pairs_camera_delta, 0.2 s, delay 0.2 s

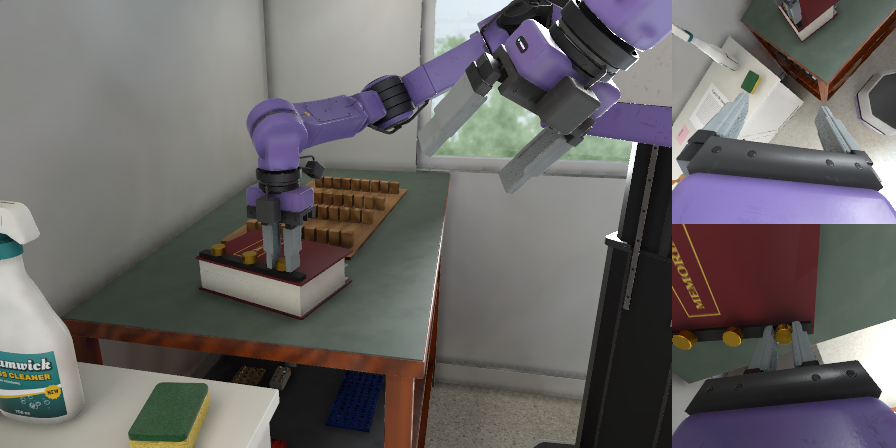R -85 59 871, 1 94 34, 90 13 -40, 24. L 131 -63 514, -52 60 61, 85 30 44, 94. Base. Camera 436, -1 -94 -34

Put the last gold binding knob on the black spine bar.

R: position x=+0 y=+1 z=+0 rotation rx=-0.4 ry=-31.7 rz=-11.3 grip=+10 | L: position x=+0 y=+0 z=+0 | base forward=+0 left=+0 turn_left=+0.0
